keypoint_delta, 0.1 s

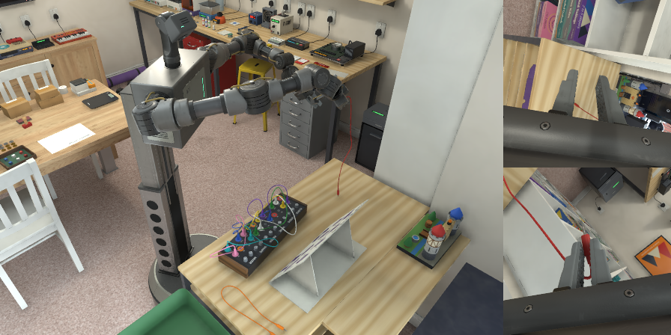R 365 788 1443, 44 64 63, -44 -46 77, 10. L 323 990 1778, 68 71 -19, 54 -66 -51, 24. Base. Camera 2115, -1 62 79, 100 2 0

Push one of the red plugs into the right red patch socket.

R501504504497497508505505493 L500500499 B500500500
